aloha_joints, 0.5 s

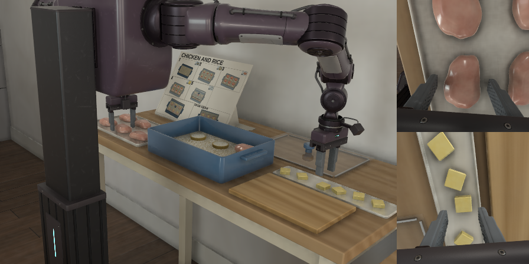R joints 93 63 -118 89 -64 2 31, 470 -393 63, 0 0 -100, -100 8 0, 44. L joints 99 85 -134 113 -57 -13 13, 322 400 26, 1 0 -100, 98 -18 1, 73. Torso joints 852. Base. Camera -621 -1003 560, 66 68 -31, 73 -69 2
[1.730, 1.492, -2.340, 1.973, -0.987, -0.220, 0.231, 0.66, 1.621, 1.092, -2.066, 1.548, -1.117, 0.032, 0.539, 0.40, 0.852, 0.000, 0.000, 0.000]

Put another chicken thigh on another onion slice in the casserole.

[1.738, 1.503, -2.332, 1.981, -1.004, -0.219, 0.230, 0.45, 1.621, 1.091, -2.066, 1.547, -1.117, 0.032, 0.539, 0.40, 0.852, 0.000, 0.000, 0.000]
